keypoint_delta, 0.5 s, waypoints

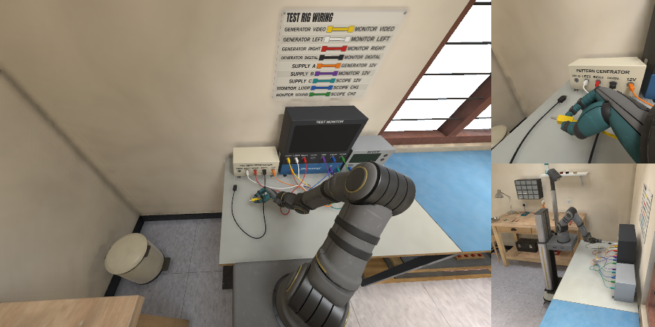R 48 647 417, -77 63 -9, -11 0 99, 1, tips 13 28 104, 16 47 106, 5 37 55. Base. Head -3 45. Camera 718, 0 71 71, 100 0 0

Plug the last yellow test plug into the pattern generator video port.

R440496507495499518499499509t503514495i500487495m500501497 B500500500 E499500
